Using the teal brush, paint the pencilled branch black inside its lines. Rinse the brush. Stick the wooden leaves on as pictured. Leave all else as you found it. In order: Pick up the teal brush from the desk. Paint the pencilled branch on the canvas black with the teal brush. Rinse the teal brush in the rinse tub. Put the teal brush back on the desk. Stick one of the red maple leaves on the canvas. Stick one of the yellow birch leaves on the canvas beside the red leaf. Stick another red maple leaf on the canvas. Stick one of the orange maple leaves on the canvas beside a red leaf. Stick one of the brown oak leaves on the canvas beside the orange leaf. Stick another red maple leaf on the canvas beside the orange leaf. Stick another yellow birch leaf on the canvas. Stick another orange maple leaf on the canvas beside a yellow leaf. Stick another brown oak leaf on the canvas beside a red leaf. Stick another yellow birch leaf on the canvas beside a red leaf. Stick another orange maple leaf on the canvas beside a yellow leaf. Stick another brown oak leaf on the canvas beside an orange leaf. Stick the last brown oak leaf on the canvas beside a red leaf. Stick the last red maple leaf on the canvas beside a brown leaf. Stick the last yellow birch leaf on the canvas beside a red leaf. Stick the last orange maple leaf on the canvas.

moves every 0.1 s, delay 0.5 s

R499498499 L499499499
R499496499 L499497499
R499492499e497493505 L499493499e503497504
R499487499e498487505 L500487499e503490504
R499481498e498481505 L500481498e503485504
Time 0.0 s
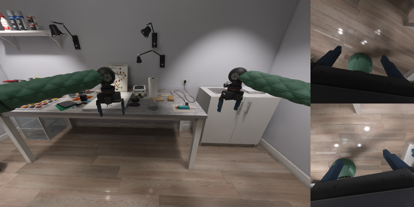C524 R614581402500600500598500518110e680546295 L439579385500600500598500517110e339539308 E490524

R500477498e497478505 L499478498e503482504
R500472499e497478506 L499474499e503481504
R499473499e497477506 L499474499e504480504
R499479499e497480506 L499479499e503483504
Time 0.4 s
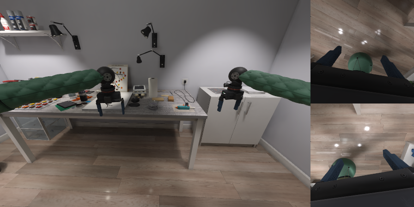C524 R614581402500600500598500517110e680546295 L439579385500600500598500517110e339540308 E490524

R499478499e497479506 L499478499e503483504
R499479499e497478506 L500479499e503482504
R499477499e497478506 L500479498e503482504
R499477498e497478506 L499478498e503482504
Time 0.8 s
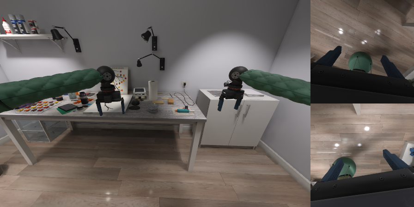C524 R614580402500600500598500517110e680547295 L439577385500600500598500517110e339540308 E490524

R499477498e497478506 L499478499e503482504
R499478499e497478506 L499478499e503482504
R499478499e497478506 L499478499e503482504
R499479499e497479506 L499480499e503483504
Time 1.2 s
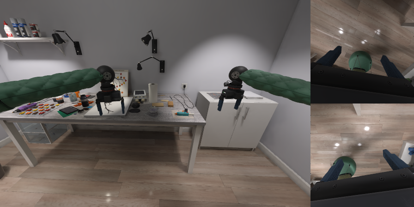C524 R614580402500600500598500517110e680545295 L439577385500600500598500517110e339539308 E490524

R499478499e497479506 L499480499e503483504
R499479498e497480506 L499480498e503483504
R499479498e497479506 L499479498e503483505
R500478498e497478506 L500478499e504482505
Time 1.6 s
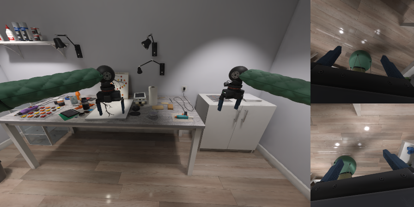C524 R614580402500600500598500517110e680546295 L439577385500600500598500517110e339540308 E490524

R500479499e497478506 L500480499e504482505
R499482499e497479506 L499483498e503484504
R499488499e497484506 L499489498e503489504
L499495499
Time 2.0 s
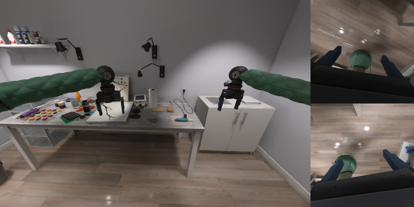C524 R614580402500600500598500517110e680547295 L438577385500600500598500517110e339540308 E490524

hold
hold
hold
hold
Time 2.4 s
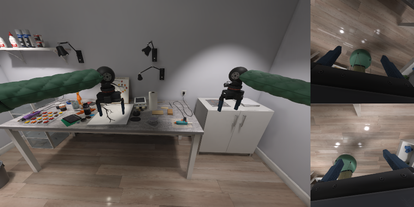C524 R614581402500600500598500517110e680546295 L439578385500600500598500517110e339540308 E490524

hold
B501500500
B503500500
B505500501
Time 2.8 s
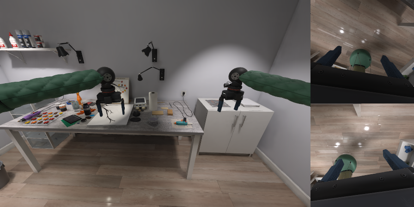C524 R614581402500600500598500517110e680546294 L439579385500600500598500517110e339539308 E490524

B506501501
B508501501
B511500501
B513500501
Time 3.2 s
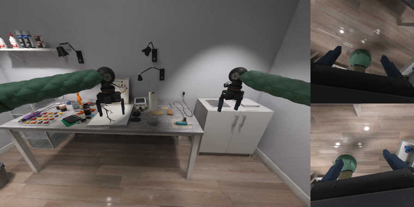C524 R614581402500600500598500517110e680546295 L439579385500600500598500517110e339539308 E490524

B514501502
B516501502
R498497498 B518501502
B520501502
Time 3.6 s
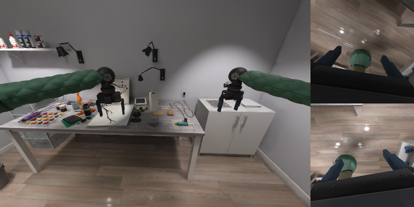C524 R614581402500600500598500517110e680546294 L439579385500600500598500517110e339539308 E490524

B521501503
B522502503
B524502503
B525501503
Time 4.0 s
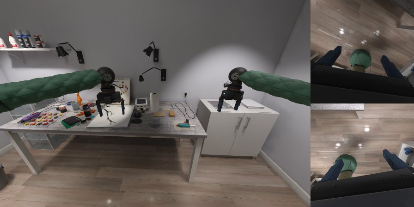C524 R614581402500600500598500517110e680546294 L439579385500600500598500517110e339539307 E490524

B527501503
B529502504
B529502504
B531502504
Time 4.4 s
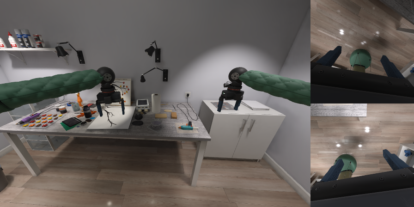C524 R614581402500600500598500517110e680546293 L439579385500600500598500517110e340539307 E490524

B532502504
B533502504
B533502504
B535502504
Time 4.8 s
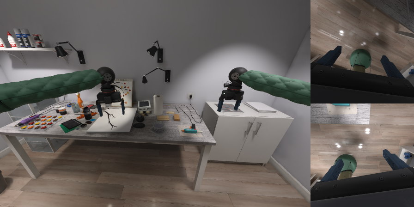C524 R614581402500600500598500517110e680546293 L439579385500600500598500517110e340539307 E490524

B535502504
B536502504
B536502504
B537502505
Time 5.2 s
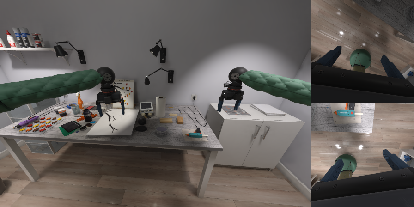C524 R614581402500600500598500517110e680546292 L439579385500600500598500517110e340539306 E490524

B537502505
B537502504
B538502504
B538503505
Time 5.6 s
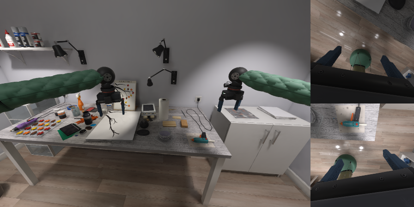C524 R614581402500600500598500517110e680546292 L439579385500600500598500517110e340539306 E490524

B536503505
B537502504
B537502504
B536502505
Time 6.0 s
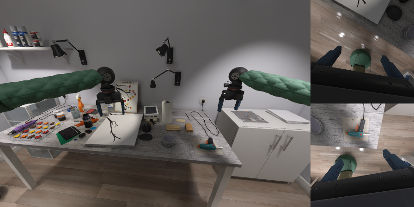C524 R614581402500600500598500517110e680546292 L439579385500600500598500517110e340539306 E490524

B536502505
B535502504
B534502504
B533502504
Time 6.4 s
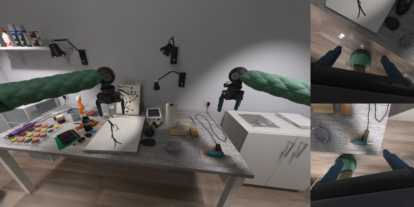C524 R614581401500600500598500517110e681546292 L439579385500600500598500517110e340539306 E490524

B533502504
B532502504
B530502504
B530502503
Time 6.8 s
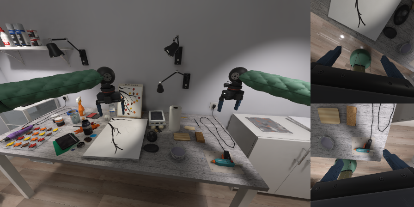C524 R614581401500600500598500517110e680546292 L439579385500600500598500517110e340539306 E490524

B528501503
B527501503
B525502503
B524502503
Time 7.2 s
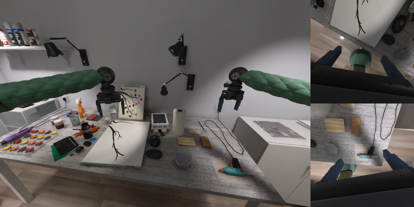C524 R614581401500600500598500517110e680546294 L439579385500600500598500517110e339539308 E490524

B522501503
B520501503
B519501502
B518501502
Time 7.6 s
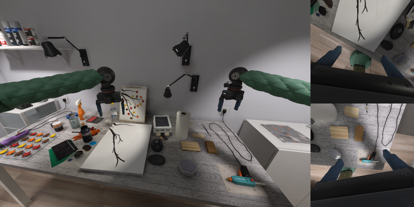C524 R614581401500600500598500517110e680546293 L439579385500600500598500517110e340539306 E490524

B516501502
B513501502
B512501501
B510500501
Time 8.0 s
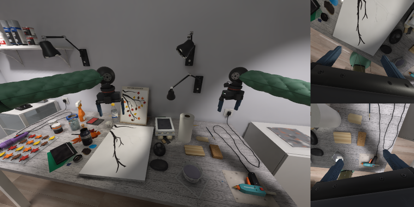C524 R614581401500600500598500518110e680546293 L439579385500600500598500517110e340539307 E490524

B508500501
B506500501
B504500500
hold
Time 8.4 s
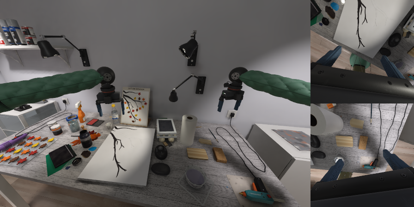C524 R614581401500600500598500517110e680546294 L439579385500600500598500517110e339539307 E490524

hold
hold
R501507503500501500500
R504518509500502500500
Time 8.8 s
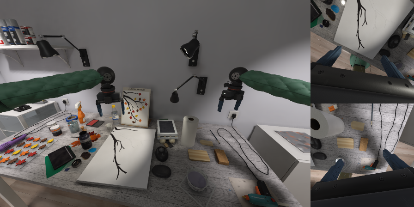C524 R614581401500600500598500517110e680546294 L439579385500600500598500517110e339539307 E490524

R507530514500502500500
R509537517500503500500
R510541518500504500500
R510541519501504500500e492501516
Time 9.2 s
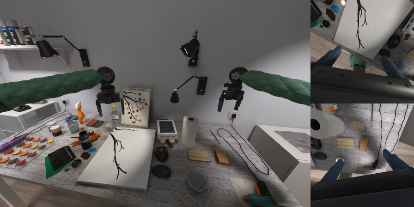C524 R614581402500600500598500517110e680546294 L439578385500600500598500517110e339539308 E490524

R509541519501503499500
R509540519501504499500
R510540519501504500500
R510540519501503500500
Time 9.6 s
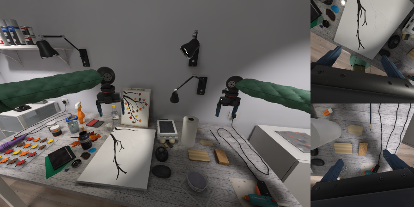C524 R617594407500600499599500514110e679548297 L439579385500600500598500517110e339539308 E490524

R510542519500503500500
R510541518500504500500e485507526
R510541518501504500500e484505526
R509538518501503500500
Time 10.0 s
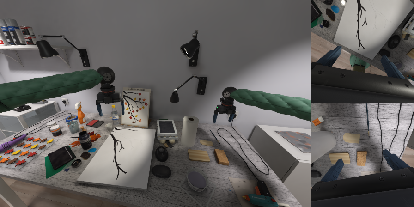C524 R622615417500600500600500507110e677550302 L439579385500600500598500517110e339539308 E490524

R507530514501503499500
R504519509
R502508503501501500500
hold
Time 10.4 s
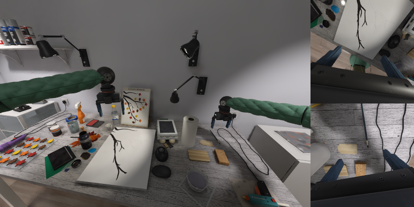C524 R627635426500600499600500502110e673553309 L439579385500600500598500517110e339539307 E490524

hold
hold
hold
hold
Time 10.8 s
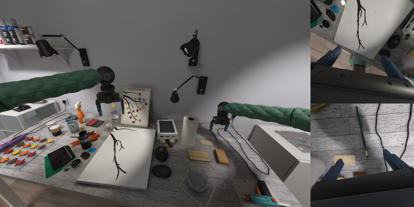C524 R630646432500600500600500498110e669555315 L439578385500600500598500517110e339539307 E490524

hold
R499496498
hold
hold
R499498499
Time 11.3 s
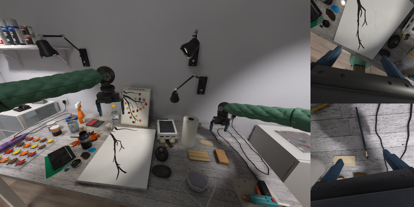C524 R630646432500600500600500498110e669555315 L439578385500600500598500517110e339539308 E490524

hold
R500502500500500500460
R502510503500500500460
R503518506500500500460
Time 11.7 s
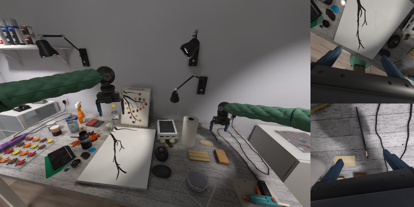C524 R630646432500600500600500498110e669555315 L439578385500600500598500517110e339539307 E490524

R503522508500500500460
R504524508500500500460e485509520
R504524507500500500470e485508519
R502521505
R501516502
